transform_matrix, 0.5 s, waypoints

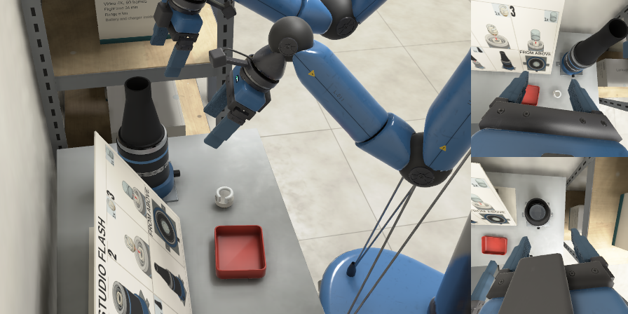R 653 -12 330, 33 -3 -94, 45 -88 18, 84. L 540 140 287, 57 7 -82, 13 -99 0, 80. Camera 446 1050 1029, 4 -74 -67, -100 -8 3
right matrix: 0.830 0.446 0.335 0.653 0.481 -0.876 -0.025 -0.012 0.282 0.182 -0.942 0.330; gripper: 0.084
left matrix: 0.814 0.131 0.566 0.540 0.107 -0.991 0.074 0.140 0.571 0.000 -0.821 0.287; gripper: 0.080

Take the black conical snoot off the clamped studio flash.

right matrix: 0.923 -0.292 0.252 0.697 -0.273 -0.956 -0.109 0.017 0.272 0.031 -0.962 0.335
left matrix: 0.813 0.124 0.569 0.540 0.103 -0.992 0.069 0.140 0.573 0.003 -0.820 0.286
